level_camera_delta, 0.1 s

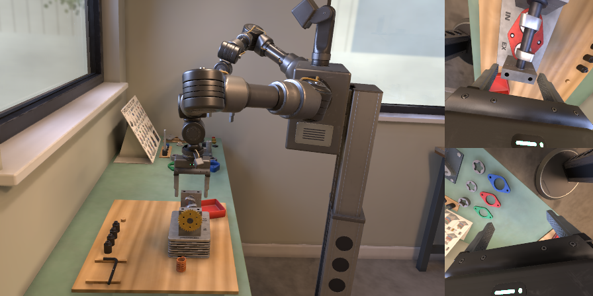R 13 387 1688, 0 100 0, 81 0 -59, 110. L -69 518 1143, 0 100 0, -100 0 -6, 82. Base. Camera 1533, 2 30 95, 100 -6 0

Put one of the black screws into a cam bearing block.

L500492500 B500500500
